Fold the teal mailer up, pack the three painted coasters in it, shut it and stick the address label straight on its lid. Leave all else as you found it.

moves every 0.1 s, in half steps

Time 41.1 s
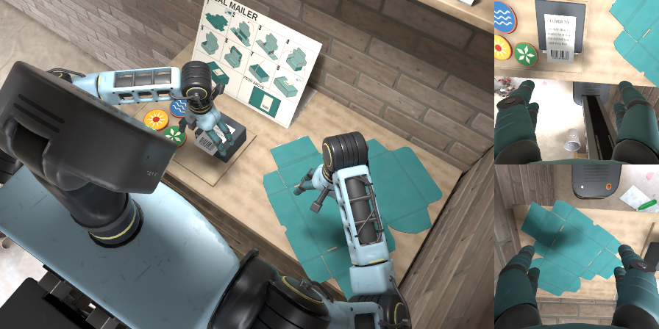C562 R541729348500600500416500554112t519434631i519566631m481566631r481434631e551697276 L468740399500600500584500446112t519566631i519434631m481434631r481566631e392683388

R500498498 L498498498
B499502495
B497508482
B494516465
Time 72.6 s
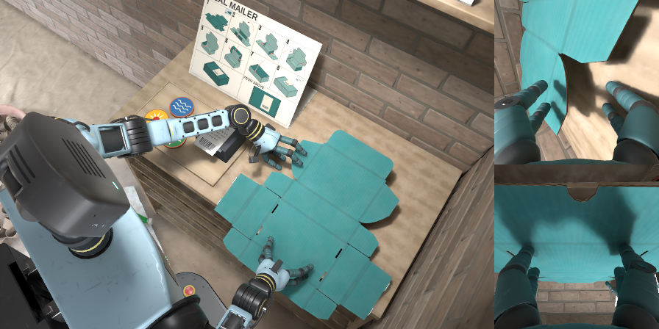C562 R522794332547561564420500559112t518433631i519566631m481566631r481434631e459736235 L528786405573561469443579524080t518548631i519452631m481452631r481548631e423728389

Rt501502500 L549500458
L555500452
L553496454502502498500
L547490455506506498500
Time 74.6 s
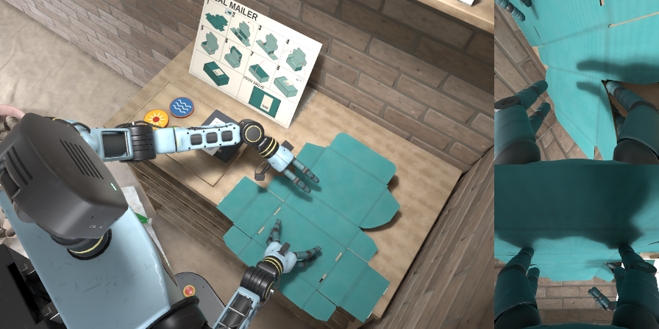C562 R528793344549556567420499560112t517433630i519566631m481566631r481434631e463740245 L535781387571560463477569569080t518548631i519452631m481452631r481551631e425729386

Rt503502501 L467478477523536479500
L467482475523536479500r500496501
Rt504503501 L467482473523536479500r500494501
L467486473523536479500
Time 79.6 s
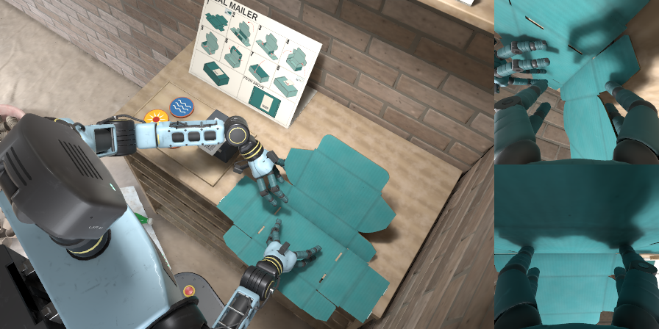C562 R528792344550556566420500560112t518433631i519567631m481566631r481434631e463740245 L520777378557570456526535590079t518547631i519452631m481452631r481550631e414729391

Rt504510504i500492503 L497506520500490508500t500507499
L489508526502490510500r500497500
L483508531502490512500r500497500
Rt504510503 L487506524500492510500r500497500
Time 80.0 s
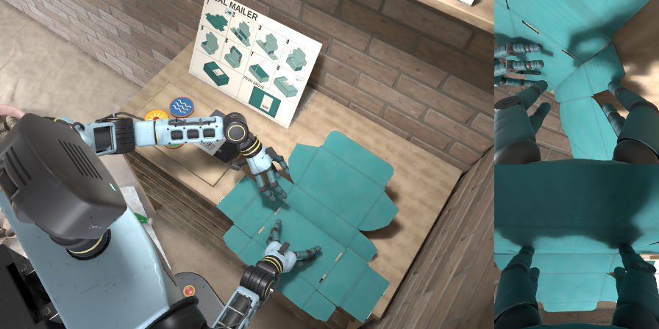C562 R528792344550556566420500560112t518433631i519567631m481566631r481434631e463740245 L518778382555573460518536592084t518552630i519452631m481452631r481548631e413728392

L492504514500494506500t501503500
Rt504511503i500492503 Lt500498501r500500499
Lt500495501r500501500
Rt504511503i500491503
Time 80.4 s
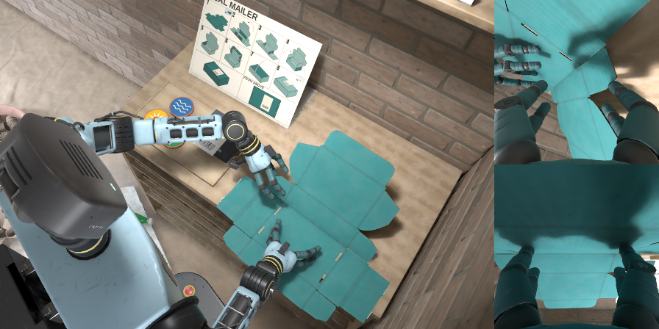C562 R528792344550556566420500560112t518434631i519567631m481566631r481434631e463740245 L517779383555574461516536592082t519550631i519452631m481452631r481547631e412728393

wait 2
Lt500499500
Ri500490503 L504502500
L506502502
hold
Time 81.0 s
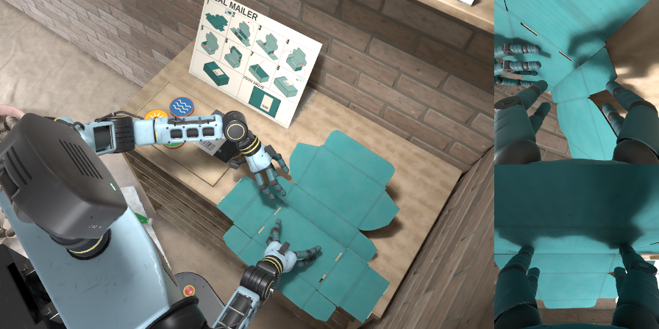C562 R528792344550556566420500560112t518433631i519567631m481566631r481434631e463740245 L517779383555574461516536592080t519548631i519452631m481452631r481548631e413728393

hold
Rt504512503 L502502500
hold
Ri500489504
R498518496t504512504 L500502504500498502500
R496498496 L491502522498490514500
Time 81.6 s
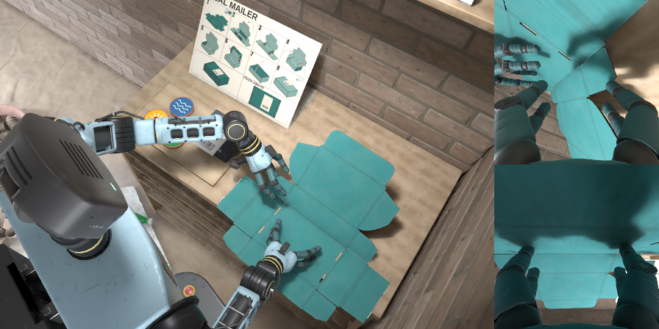C562 R528792344549556566420500560112t519434631i519567631m481566631r481434631e463740245 L517779384555575462515536592080t519548631i519452631m481452631r481548631e413728393

R494478488 L483502541495480526500
R483470459500502500500e473484461 L478502553493474534500
R470470427506504498500t502505502i500498501e452470437 L474502553493472538500
R457484393508506496500t498493498i500506498e435452420 L471500537495470538500
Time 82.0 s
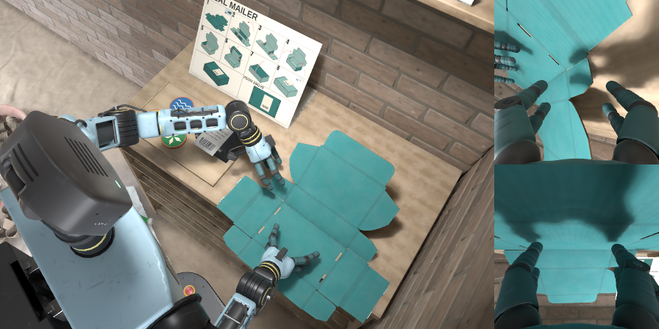C562 R525788337550556566420500560097t522445635i519558634m481566631r481434631e460738240 L514780393545583466494541591080t519548631i519452631m481452631r481548631e414726395

R450498376508506494500t497490497i500508497e429440414 L473496517499468538500
R450506366508506494500t497491497i500507497e427430418 L476494491503466536500
R452512369508506494500t498495498e430430432 L481492469507464534500
R461524393508506494500e445444456 L482492451509464532500
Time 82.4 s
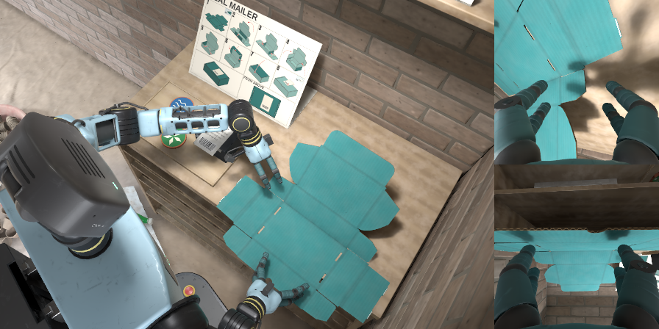C562 R517789316554552566422500563112t519435631i519565631m481566631r481434631e448728226 L510779391533591475468535588080t519548631i519452631m481452631r481548631e416724397

R472532423 L482490441509464532500
R483528457 L482490437509464532500
L484492436509464532500r500501500
R496506492500502500500 L490500434511464532500
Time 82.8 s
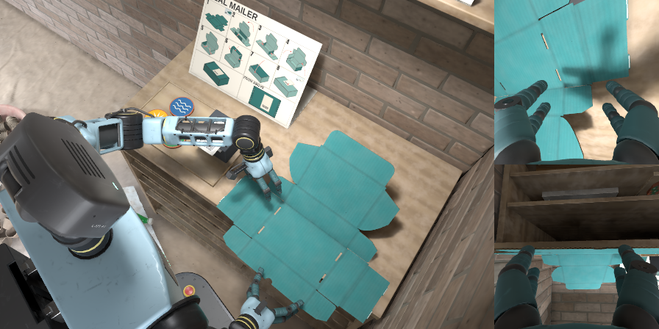C562 R515793309556550567423500564112t519434631i519566631m481566631r481434631e444723223 L506778381520597486445523580080t519548631i519452631m481452631r481548631e419726394

L498516436513464532500t500502500i500498500m500498500r500502500
L518548439515464530500
L534576445515468528500t500502500i500498500m500498500r500502500
L537576457513476522500
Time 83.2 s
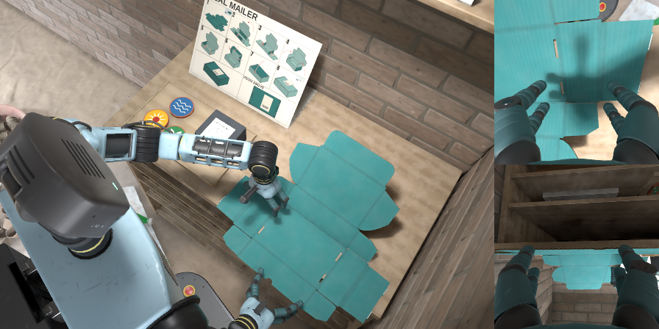C562 R514793309556550566424500565112t519434631i519566631m481566631r481434631e443723223 L509786372504600496428506569084t519550631i519450631m481450631r481550631e429728386

L527558469510484514500
L513532484
R498500500
hold
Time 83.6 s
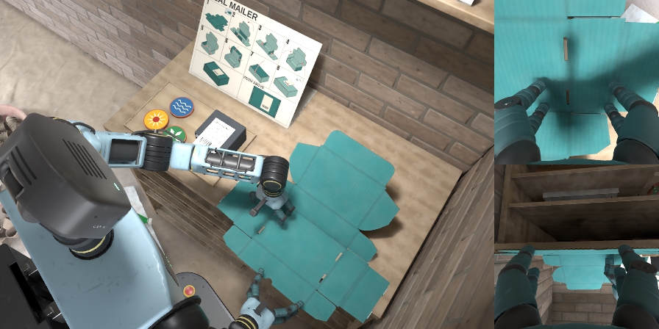C562 R515793309556550566424500565112t519434631i519566631m481566631r481434631e443723223 L512792369500600500424500565084t519550631i519450631m481450631r481550631e437727380

hold
L500500498500500500500
hold
hold
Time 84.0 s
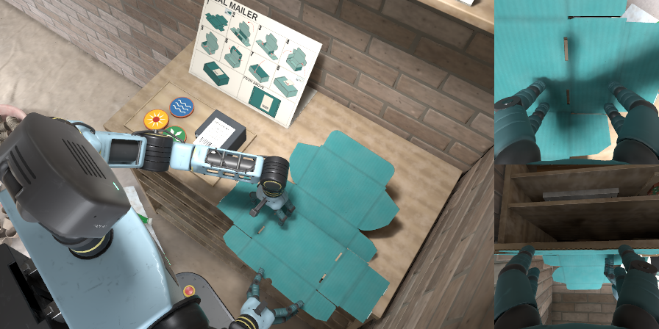C562 R515793309556550566424500565112t519434631i519566631m481566631r481434631e443723223 L512792369500600500424500565084t519550631i519450631m481450631r481550631e437727380

hold
hold
L496498500
L494498500
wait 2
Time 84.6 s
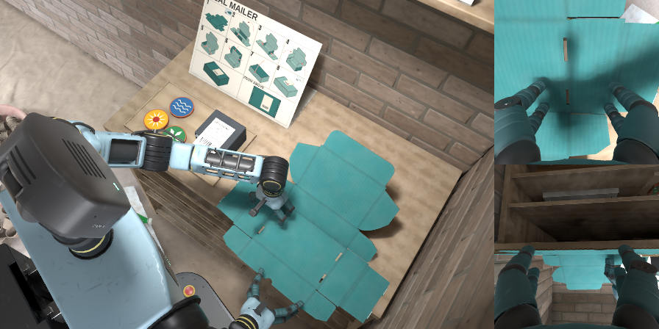C562 R515793309556550566424500565112t519434631i519566631m481566631r481434631e443723223 L512792369500600500424500565084t519550631i519450631m481450631r481550631e437727380

hold
R498502500 L498500500
R504518506 L498512500
R513536516 L498524498
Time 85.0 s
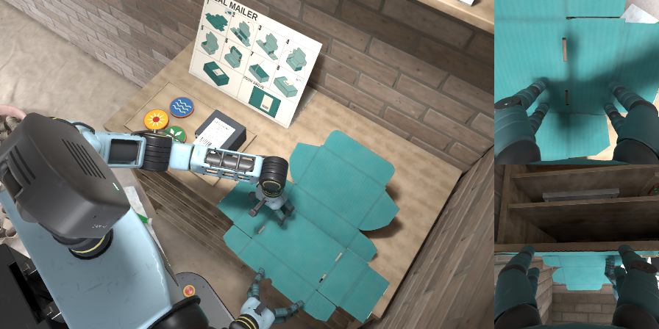C562 R515795309556550566424500565112t519434631i519566631m481566631r481434631e444724224 L512793369500600500424500565084t519550631i519450631m481450631r481550631e437728380

R523538527 L498534498
R529526535498500500500 L500534498
R525500531488500508500 L500524500
R519480521479500519500 Li500499500
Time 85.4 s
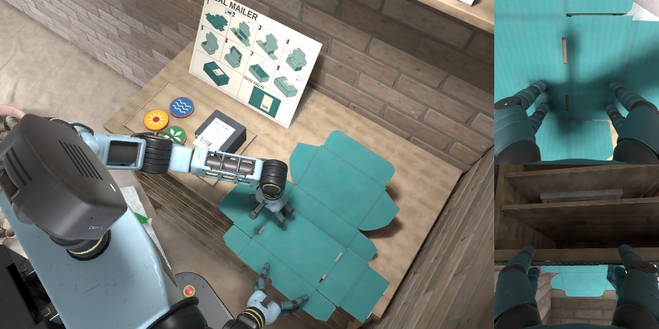C562 R519798314555553565424500565112t519434631i519566631m481566631r481434631e448729228 L512796369501600500424500565085t519551631i519451631m481451631r481551631e437728379

R514466514469500525500 Lm500498500
R512460514467500529500
R513460516465500529500 Li500498500r500499500
R515462518465500529500 Lm500497500
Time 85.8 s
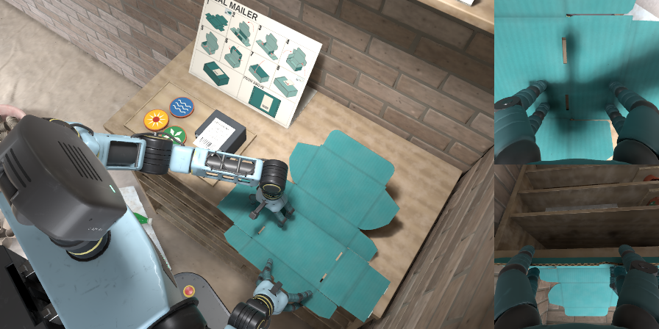C562 R521793315545572553424501564112t519434631i519566631m481566631r481434631e456731225 L512796369501600500423500564085t519551631i519450631m481451631r481551631e437728379

R517464521465502529500
R519466523465502529500i500500501 Lt500499501r500498501
R519468525465502531500 Li500498500m500496500
R521472527465500531500 Li500497500
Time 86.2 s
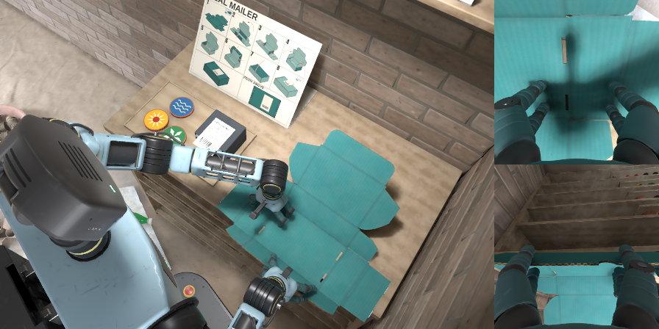C562 R523788318532587537424501565112t519434631i519567631m481566631r481434631e465736231 L512796369500600500423500564085t519551631i519450631m481451631r481551631e438728379

R523476529465500531500 Lt500499501
R527480533465502531500t500499500
R529482535465502529500i500499500e565524608 Lm500496500
R531486539465502529500 Lt500499500
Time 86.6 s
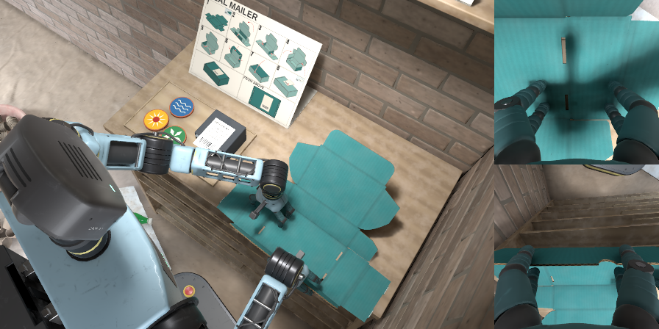C562 R526786322517597519423501564112t519433631i519567631m481566631r481434631e476742246 L512796369500600500423500564085t519550631i519450631m481450631r481551631e438728379

R535490545467502529500i500498500
R542496551469502527500 Lm500496500
R546504555475502521500t500501500 L498522500
R546512555482502515500 Lm500496500r500499500
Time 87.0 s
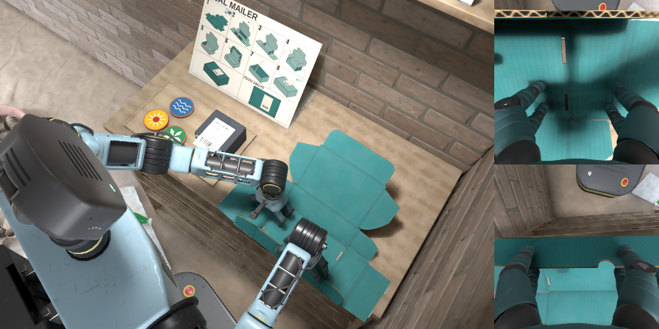C562 R532786329502600502423500564112t519434631i519566631m481566631r481434631e488742264 L512796369500600500423500564085t519550631i519449631m481450631r481550631e438728379

R533510541
R517506521 Lm500495500
R494500492 Li500498501
R475500469
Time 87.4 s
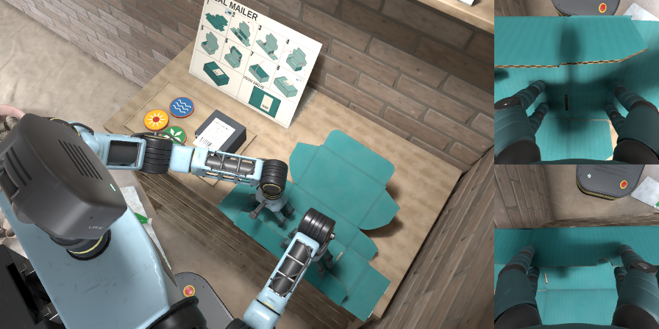C562 R534786332500600500423500564112t519434631i519566631m481566631r481434631e492740270 L512796369500600500423500564085t519550631i519449631m481450631r481550631e437728379

R467516459
R469534463 Li500498500
R479548475
R490552486 Lm500500499
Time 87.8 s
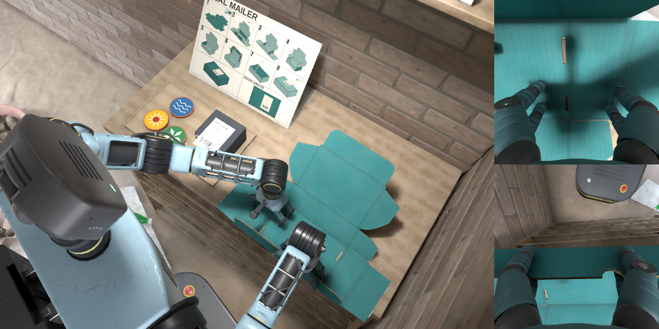C562 R529791326500600500424500565112t519434631i519566631m481566631r481434631e487742263 L512796369500600500423500564085t519551631i519450631m481446631r481551631e438728379

R496548494 Lm500501499
R500540498500500500500e490502500 Lt499499501m500502499
R500526500 Lm500503500r500498501
hold
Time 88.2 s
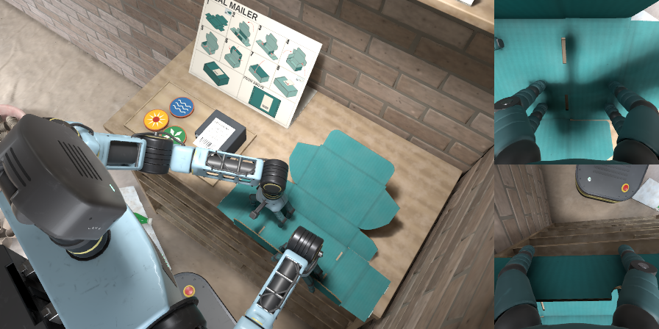C562 R529796325501600501424500565112t519434631i519566631m481567631r481433631e486742262 L512796369500600500423500564085t519551631i519449631m481448630r481551631e438727378

hold
hold
L498502500
Ri500500501r500501501 L494484502500500498500i500499500m500502500
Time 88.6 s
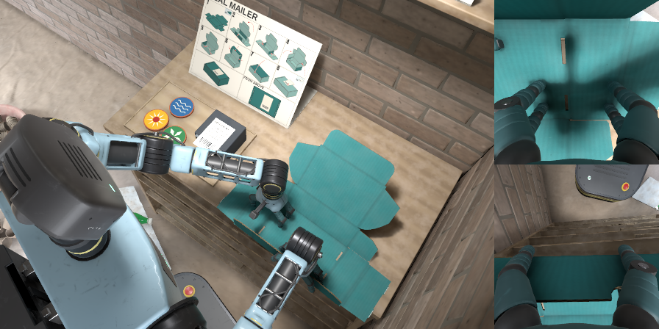C562 R529796325501600502424500565112t519434631i519566631m481567631r481433631e485742262 L512795369499600500424500564085t518550632i519448631m481449631r481550631e438727378

Rm500499501 L482472513496492496500t500493500i500513501m500514501r500488501
R500514500r500502501 L469462523494484492500t501484500i500528499m500527500r500475499
Rm500498501 L459464531492478492500t501474497i500542493m500540494r500461493
L455466535490476492500t500500499i500499499m500500499r500501499
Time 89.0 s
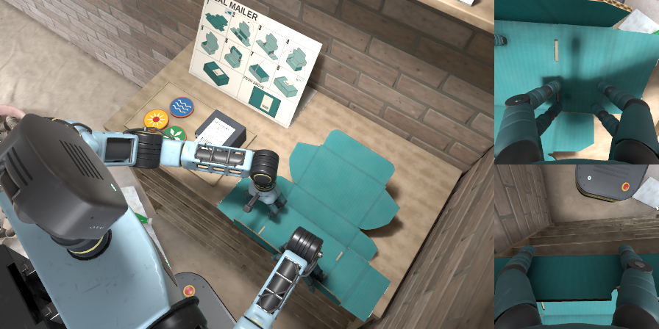C562 R529796325501600502424500565112t519434631i519566632m481567631r481433631e485742262 L507790372504600497418505557037t519531631i519477630m481477630r481523630e431729383

L453468538490474492500t500507500i500487500m500487500r500513500
Ri500500499 L455468539490472492500t500504501i500488502m500488502r500512502
Rr500503501 L467472547488468492500t500502500i500492500m500491500r500508500
L482476557486464492500t500498500i500499500m500499500r500501500
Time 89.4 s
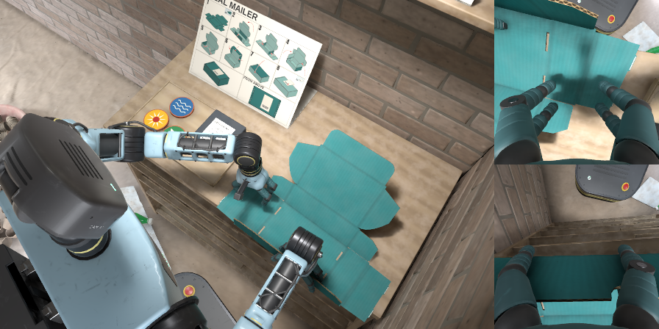C562 R529796325501600502424500565112t519434631i519565631m481567631r481433631e485742262 L500784379510599492410512542059t519538631i519463631m481463631r481537631e420730388

Rm500498501 L506486568486460494500m500498500
L524492577486456494500i500501500m500501500r500499500
L539496581486454496500t500496499i500507499m500507499r500493499
Rm500497501 L543502583486454496500t500498500i500502500m500502500r500498500
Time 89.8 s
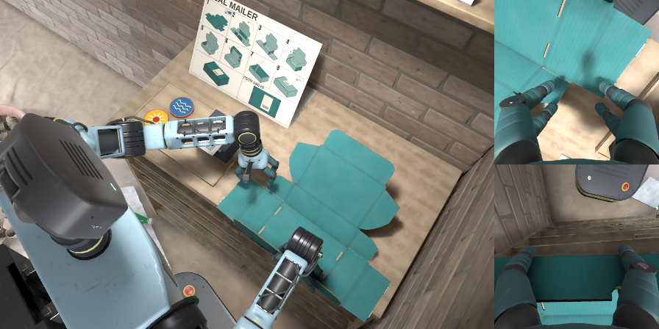C562 R529796325501600502424500565112t519434631i519565631m481567631r481433631e485742262 L504783392515598486403517517055t519536631i519465631m481465631r481535631e419729390

L548526575486456496500t500495499i500507499m500507499r500493499
Rr500504502 L546548563486460494500t500500501i500499500m500499500r500501500
Rm500497502 L529550521490472496500
Ri500501500 L505534480496484498500m500497501
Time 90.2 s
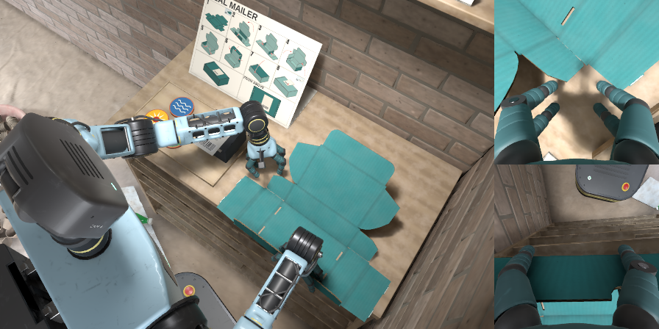C562 R529796325501600501424500564112t519434631i519565631m481567631r481433631e485742262 L510789400520596482402520495053t519535632i519466631m481466630r481534631e427727389

L482506453502494502500t500501500
L470484445508498502500
Rm500496502 L466476441520496497500
L470480439530496493500i500499501e438520492
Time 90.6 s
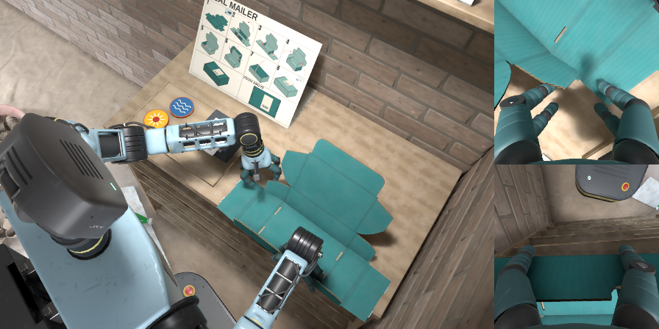C562 R529796326501600502424500565112t519434631i519566631m481567631r481433631e485742262 L506787391521597489402520494055t519536631i519465631m481464631r481535631e420731387

L482484447530508491500
Rm500496501r500505502 L497488458524524495500
L507490474518538501500
L511492482514544504500
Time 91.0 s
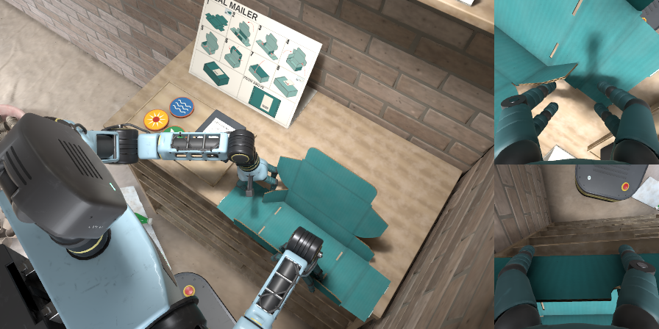C562 R529796326501600502424500565112t519434631i519566631m481566631r481433631e485742262 L505785385523597500403523510056t519536631i519464631m481464631r481535631e416732386

L511494482512548506500
L511498478512548506500
L513500472512548508500
Rr500506502 L515502468512548508500
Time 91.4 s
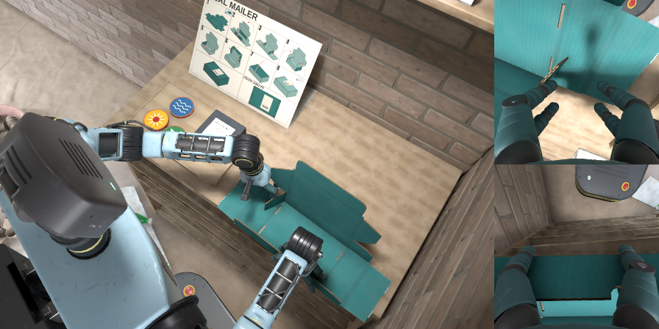C562 R529796326501600502424500565112t519434631i519566631m481566631r481433631e485742262 L506785381520598501409519537055t519536631i519465632m481465631r481535631e419730388

L515504466510548508500
L517504461508548510500i500499499
Ri500500499m500496502 L529502463504540514500m500498499
Rr500507503 L543500461499530520500m500497499
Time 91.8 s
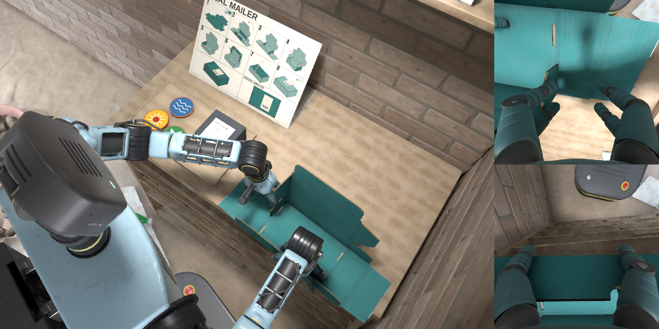C562 R529796326501600502424499565112t519434631i519566631m481566631r481433630e485742262 L509785376516599500420513559053t519536631i519467631m481467631r481535631e424729388

L559504468497520524500i500496500m500496499
L571512476497510526500
Ri500501500r500508503 L572526486501504522500i500499500m500493500
L564532494505502516500m500495500
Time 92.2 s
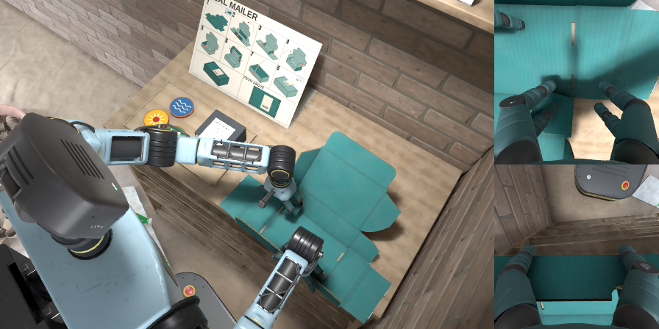C562 R529796326501600502424500566112t519434631i519566630m481566631r481434631e485742262 L520788373502600498423503564056t519536631i519464631m481465630r481535631e441724381

L542526499m500495500
hold
Ri500499501
Lm500499501
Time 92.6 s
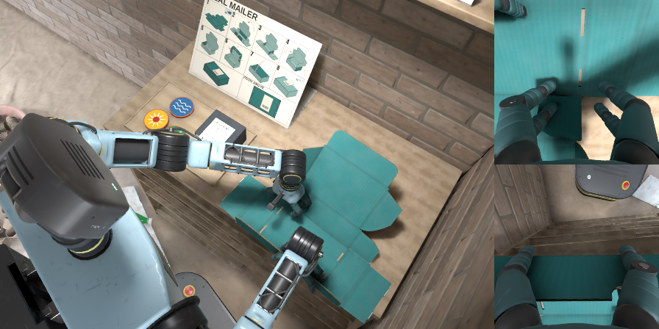C562 R529796326501600502424500566112t519434631i519567631m481567631r481434631e485742262 L523790373500600500423500564056t519536631i519464631m481462630r481535631e449720376

hold
Lm500500501
hold
Rm500495502 Lm500501500
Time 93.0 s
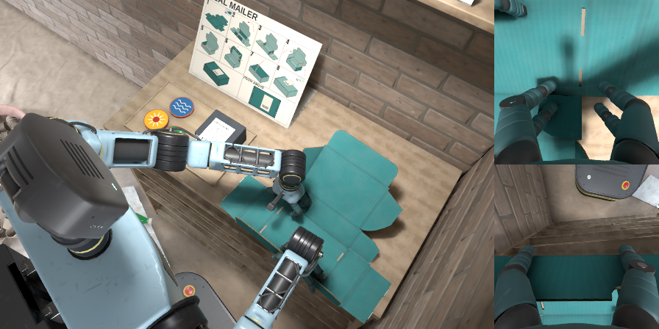C562 R529796326501600502424500566112t519434631i519566631m481567631r481434631e485742262 L523790373500600500423500564056t519536631i519464631m481462631r481535631e449720376

L502502502
Ri500499500r500508503 Lm500502500
hold
Rt499499500 L500502500
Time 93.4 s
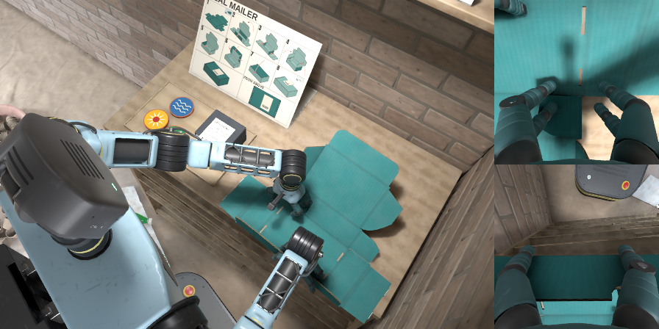C562 R529796326501600502424500566112t519434631i519565631m481567631r481434631e485742262 L524790373500600500423500564056t519536631i519464631m481463631r481535631e449720376

Lm500502500
Lm500502500
Lm500502500
Rm500494502 Lm500502500
Rt501501501i500501500 Lm500502500
L490490492m500502500
L473470479
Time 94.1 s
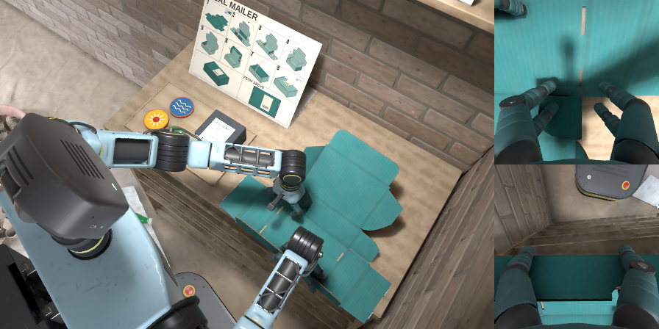C562 R529796326501600502424500565112t518433632i519566631m481567631r481434631e485742262 L523790373500600500423500564056t519536631i519464631m481465631r481535631e448720376

L445456470504500496500
Rt500501500 L409454469510500494500
Rt500501499 L381458472514500490500
L365460472514500490500m500499500
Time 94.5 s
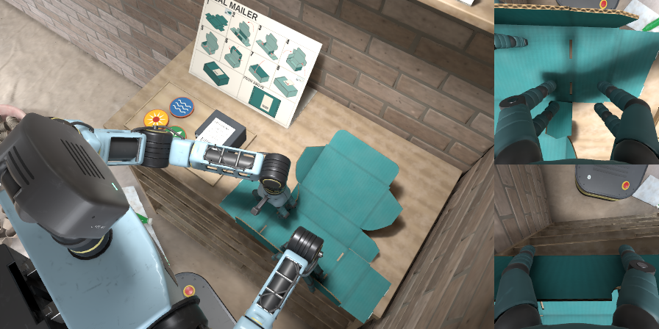C562 R529796326501600502424500566112t519435632i519566631m481566631r481434631e485742262 L511783368505600505423501564056t519536631i519464631m481466631r481535631e434727383

Rm500494503 L363464468516500489500
Rt500499499 L365472462516500489500
L370484448518498487500m500499500
Rt500499500 L378500432518498487500
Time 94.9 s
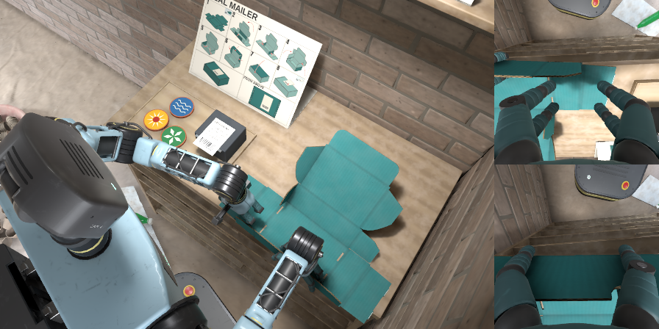C562 R529796326501600502424500565112t519434631i519566631m481566631r481434631e485742262 L489778362513598514423501564056t519536631i519464631m481465631r481535631e414731388

Rm500494502 L404526433514500492500
Rr500509503 L443558456506500498500
L484566491498500502500
L515550526494500504500
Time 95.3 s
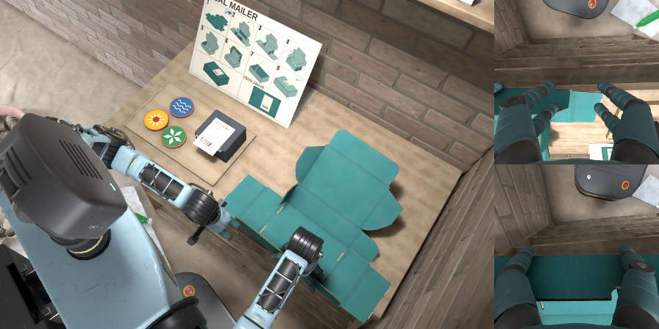C562 R529796326501600502424500565112t519434631i519566631m481566631r481434631e485742262 L477784355516597519423500564056t519536631i519464631m481465631r481535631e405733387

L537526543492500506500
L553506546492500506500
L565496538492500506500
L571494528492500506500
